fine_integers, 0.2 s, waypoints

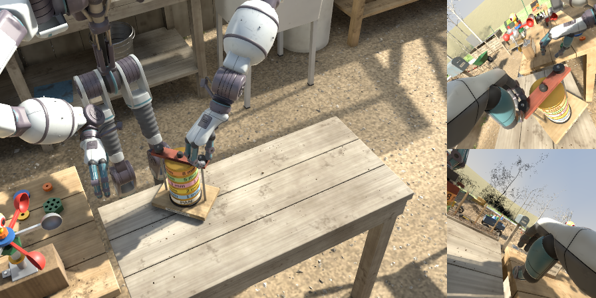R 501 -272 930, 56 -22 -80, 74 -30 60, 50, tips 21 23 153, 33 93 155, 9 93 154. L 640 22 1014, 2 -2 -100, -30 96 -2, 16, tips 13 -43 150, 34 -84 155, 9 -75 153. Base. Camera 1568 -449 2088, -61 36 -71, 55 83 -5
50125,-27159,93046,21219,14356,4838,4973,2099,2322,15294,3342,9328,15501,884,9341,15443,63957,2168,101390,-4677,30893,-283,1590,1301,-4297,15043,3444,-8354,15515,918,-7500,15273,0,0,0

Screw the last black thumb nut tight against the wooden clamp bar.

50132,-26989,93188,21242,14284,4910,5060,2109,2278,15373,3319,9398,15408,884,9376,15456,63541,2481,101194,-6088,30692,-135,1411,1272,-4284,15055,3423,-8410,15518,892,-7560,15280,-10,2,-1
